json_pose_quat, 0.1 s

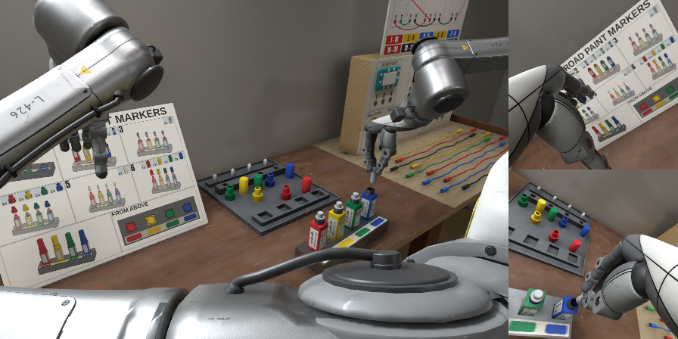R 477 -326 166, 0 0 -100, 97 -25 0, 3, tips 17 41 134, 26 58 135, 6 62 136, -11 46 60. L 634 227 275, 0 0 -100, -100 0 0, 104, tips 9 10 133, 25 -112 135, 7 -113 135, -11 -113 131. Base. Camera 41 371 530, 70 -56 -44, -61 -79 3
{"right": {"position": [0.477, -0.326, 0.166], "rotation": [0.001, -0.791, -0.612, 0.001], "gripper": 0.003, "thumb": [0.017, 0.041, 0.134], "index": [0.026, 0.058, 0.135], "middle": [0.006, 0.062, 0.136], "ring": [-0.011, 0.046, 0.060]}, "left": {"position": [0.634, 0.227, 0.275], "rotation": [0.000, 0.707, -0.707, -0.001], "gripper": 0.104, "thumb": [0.009, 0.010, 0.133], "index": [0.025, -0.112, 0.135], "middle": [0.007, -0.113, 0.135], "ring": [-0.011, -0.113, 0.131]}, "base": [0.000, 0.000, 0.000]}

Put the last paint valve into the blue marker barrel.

{"right": {"position": [0.477, -0.325, 0.161], "rotation": [-0.020, -0.793, -0.609, 0.002], "gripper": 0.000, "thumb": [0.018, 0.049, 0.132], "index": [0.025, 0.055, 0.134], "middle": [0.006, 0.056, 0.133]}, "left": {"position": [0.635, 0.227, 0.274]}}
